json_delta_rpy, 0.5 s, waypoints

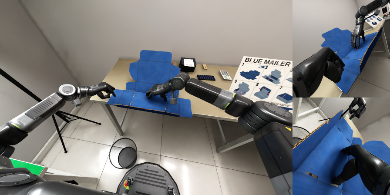R 542 28 815, 22 0 -98, 6 100 1, 96, tips 15 -11 122, 21 105 124, 4 106 125, -13 107 122, -28 103 103. L 488 292 860, 24 -50 -83, -64 57 -52, 0, tips 21 -44 80, 17 -48 124, 6 -44 75, -10 -40 66, -22 -39 59. Base. Head 10 43. Camera 123 16 1311, 64 12 -76, 17 -98 -2

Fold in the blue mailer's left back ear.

{"right": {"position": {"x": -1.0, "y": -3.2, "z": -11.4}, "rotation": {"roll": -1.0, "pitch": 0.8, "yaw": 0.1}, "grip": 0.91, "thumb": {"thumb_x": 2.0, "thumb_y": 4.9, "thumb_z": 1.0}, "index": {"index_x": 0.8, "index_y": 2.4, "index_z": -1.1}, "middle": {"middle_x": 2.0, "middle_y": -7.1, "middle_z": 0.8}, "ring": {"ring_x": 0.1, "ring_y": 0.0, "ring_z": 0.0}, "little": {"little_x": -0.2, "little_y": 1.2, "little_z": -1.0}}, "left": {"position": {"x": 115.7, "y": -8.0, "z": -7.5}, "rotation": {"roll": 3.2, "pitch": 8.1, "yaw": 14.5}, "thumb": {"thumb_x": 0.2, "thumb_y": -0.6, "thumb_z": 0.8}, "index": {"index_x": -0.4, "index_y": -0.1, "index_z": 0.0}, "middle": {"middle_x": 0.0, "middle_y": 0.0, "middle_z": -0.1}, "ring": {"ring_x": 0.2, "ring_y": 0.3, "ring_z": 0.5}, "little": {"little_x": -0.1, "little_y": 0.3, "little_z": 0.0}}, "base": {"forward": 0.0, "left": 0.1, "turn_left": 0.0}, "head": {"pan": 0.1, "tilt": 0.0}}
